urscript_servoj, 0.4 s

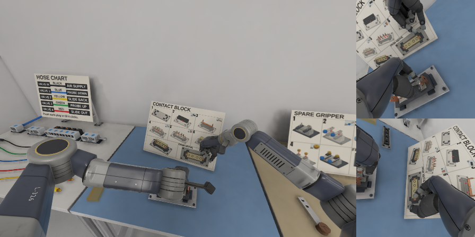R joints 46 74 -74 87 78 -68 -9, 560 -150 102, 0 0 -100, 71 71 0, 8, tips 15 30 125, 15 63 126, 7 44 74, -10 40 66, -21 39 59. L joints 14 89 -102 106 47 -75 90, 448 -33 52, 2 0 -100, -98 21 -2, 1, tips 15 -34 124, 16 -55 126, 6 -45 63, -10 -43 56, -22 -42 51. Torso joints 576. Base. Camera 124 -3 581, 86 -2 -52, -3 -100 0
servoj([0.7986, 1.2954, -1.2922, 1.5191, 1.3643, -1.1799, -0.1494]) # right
rq_move(233) # right
set_thumb([0.015, 0.030, 0.125]) # right
set_index([0.015, 0.063, 0.126]) # right
set_middle([0.007, 0.044, 0.074]) # right
set_ring([-0.010, 0.040, 0.066]) # right
set_little([-0.021, 0.039, 0.059]) # right
servoj([0.2412, 1.5565, -1.7860, 1.8485, 0.8119, -1.3067, 1.5658]) # left
rq_move(252) # left
set_thumb([0.015, -0.034, 0.124]) # left
set_index([0.016, -0.055, 0.126]) # left
set_middle([0.006, -0.045, 0.063]) # left
set_ring([-0.010, -0.043, 0.056]) # left
set_little([-0.022, -0.042, 0.051]) # left
set_torso([0.576])
set_base([0.000, 0.000, 0.0000])

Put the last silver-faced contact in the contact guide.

rq_move(234) # right
servoj([0.2409, 1.5411, -1.7999, 1.8446, 0.7909, -1.3008, 1.5733]) # left
rq_move(255) # left
set_thumb([0.016, -0.045, 0.121]) # left
set_index([0.018, -0.043, 0.122]) # left
set_ring([-0.010, -0.044, 0.056]) # left
set_little([-0.021, -0.041, 0.052]) # left
set_base([0.000, 0.000, 0.0002])
